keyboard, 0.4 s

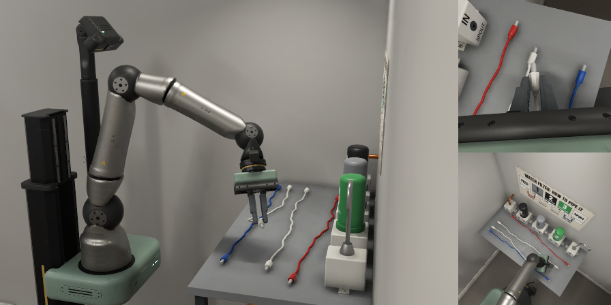R 77 488 1232, 11 85 -51, -99 5 -12, 14. Base. Camera 593, 0 25 97, 100 0 0

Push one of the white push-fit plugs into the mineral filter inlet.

> d47 r16 w35 k1 q22 j3 x14
